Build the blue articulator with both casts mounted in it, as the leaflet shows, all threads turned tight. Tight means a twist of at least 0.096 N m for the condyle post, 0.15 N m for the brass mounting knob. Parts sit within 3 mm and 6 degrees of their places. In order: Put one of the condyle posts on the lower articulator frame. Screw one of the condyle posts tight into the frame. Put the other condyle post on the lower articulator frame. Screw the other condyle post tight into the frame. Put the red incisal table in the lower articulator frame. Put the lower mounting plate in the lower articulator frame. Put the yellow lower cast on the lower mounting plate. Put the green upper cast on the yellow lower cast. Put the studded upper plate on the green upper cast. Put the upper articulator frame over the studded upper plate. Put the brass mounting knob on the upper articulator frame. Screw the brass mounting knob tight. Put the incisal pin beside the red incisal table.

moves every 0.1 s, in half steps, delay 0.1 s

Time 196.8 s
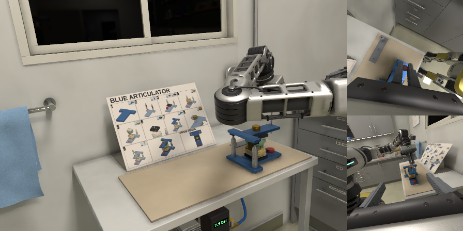C516 R657552503408515464463494593110e731601485 L587571489534589530566500425013e533544414

L499536498
L500536500
L500536500
L500534500
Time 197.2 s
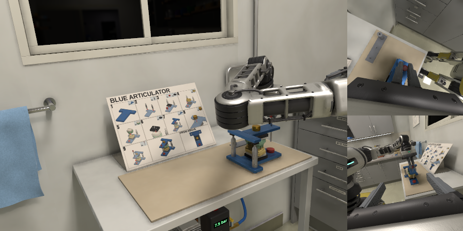C516 R657552503408515464463494593110e731601485 L587578489534589530566500425013e533546412

L500528500
L500522500
L500516500
L500512500e500494500
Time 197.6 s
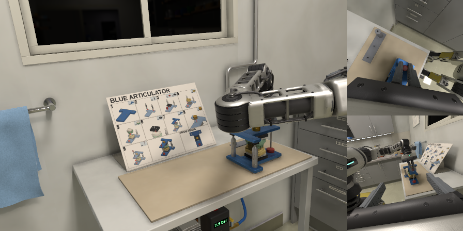C516 R657552503408515464463494593110e731601485 L587584489534589530566500425013e533548411

hold
hold
L498504501
hold
hold
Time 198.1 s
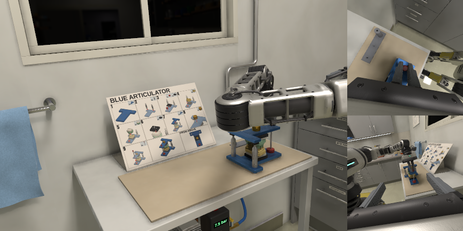C516 R657552503408515464463494593110e731601486 L587585489534589530566499425013e533547411

hold
L500500500
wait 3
L500500500500500500512
hold
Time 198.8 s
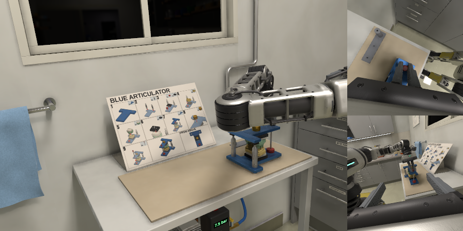C516 R657552503408515464463494593110e731601486 L587585489534589530566500425021e533547411

hold
hold
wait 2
L496482497
L492464498501496502535
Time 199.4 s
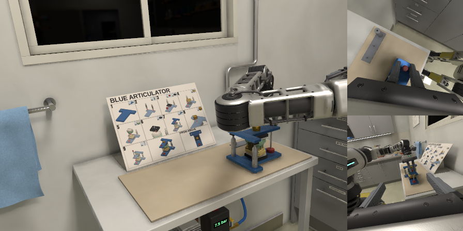C516 R657552503408515464463494593110e731601486 L587584489534589530566499425025e533547411

L493462508501480502500
L497472523500460500500
L501486534500446500500
L501494538500440500500
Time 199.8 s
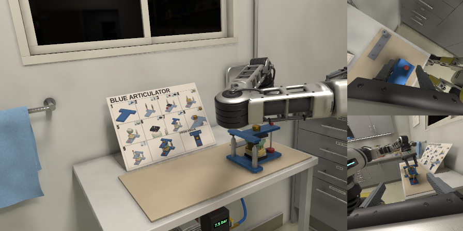C516 R657552503408515464463494593110e731601486 L586577492527589536580500440060e533545414

L501500538500438500500
L501504538500436500500
L501506538500436500500
L499508535500440500500
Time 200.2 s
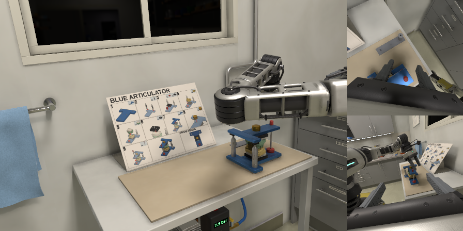C516 R657552503408515464463494593110e731601486 L586578500508589544598500482060e536546425

L499508528500452500500e517496550
L501506518500466500500e513492536
L500502509501482502500
hold
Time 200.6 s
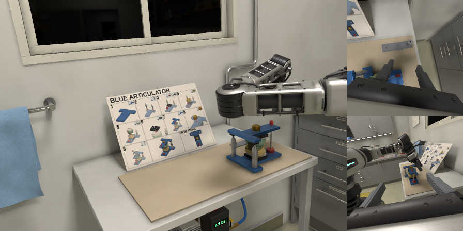C516 R657552503408515464463494593110e731601486 L586579506494590544599500514060e538545433

hold
hold
hold
hold
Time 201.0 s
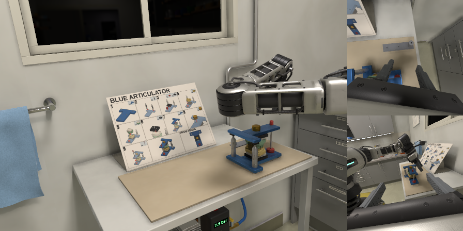C516 R657552503408515464463494593110e731601486 L586579506493589544599501514060e538545433

hold
hold
hold
hold
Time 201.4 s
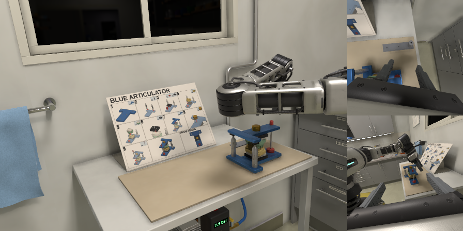C516 R657552503408515464463494593110e731601486 L586579506493589544599501514060e538545433

hold
hold
hold
hold
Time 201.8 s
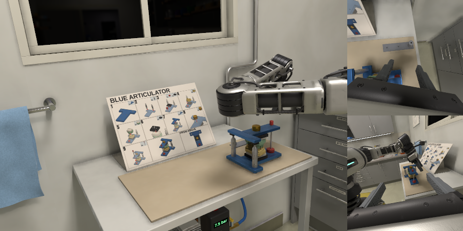C516 R657552503408515464463494593110e731601486 L586579506493589544599501514060e538545433

done
